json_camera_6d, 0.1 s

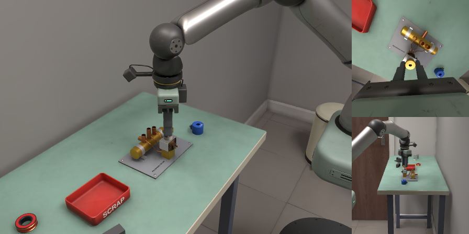R -20 26 852, -1 85 52, -5 -52 85, 27. Camera 560, 0 -86 -52
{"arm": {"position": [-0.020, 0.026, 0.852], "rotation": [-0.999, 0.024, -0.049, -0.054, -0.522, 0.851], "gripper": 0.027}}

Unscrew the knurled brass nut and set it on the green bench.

{"arm": {"position": [-0.020, 0.022, 0.850], "rotation": [-0.999, 0.023, -0.047, -0.052, -0.522, 0.851], "gripper": 0.000}}
